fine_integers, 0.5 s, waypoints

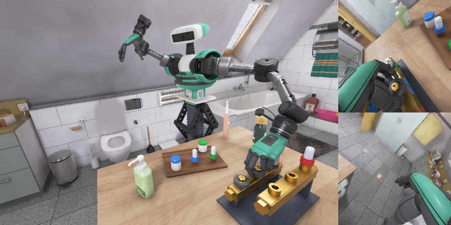R 429 32 1396, 0 0 -100, 100 0 0, 96, tips 15 -12 123, 21 106 124, 4 106 125, -13 107 122, -28 104 102. L 225 710 1005, 0 0 -100, -100 7 0, 41, tips 16 -18 124, 24 -74 125, 6 -74 126, -10 -42 56, -22 -41 51. Base. Camera 677 972 1393, -41 -85 -34, -89 46 -7
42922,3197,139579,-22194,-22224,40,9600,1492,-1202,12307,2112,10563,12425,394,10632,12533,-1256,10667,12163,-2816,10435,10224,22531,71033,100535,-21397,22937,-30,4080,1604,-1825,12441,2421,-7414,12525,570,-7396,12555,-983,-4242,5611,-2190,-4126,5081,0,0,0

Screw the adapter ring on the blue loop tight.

42922,3159,139581,-22201,-22217,12,9600,1492,-1201,12307,2112,10562,12425,393,10631,12533,-1256,10666,12164,-2816,10434,10224,22466,71013,100551,-16932,26424,7,4775,1665,-1430,12457,2428,-7819,12534,561,-7801,12574,-983,-4142,5611,-2125,-4047,5123,-26,32,-7
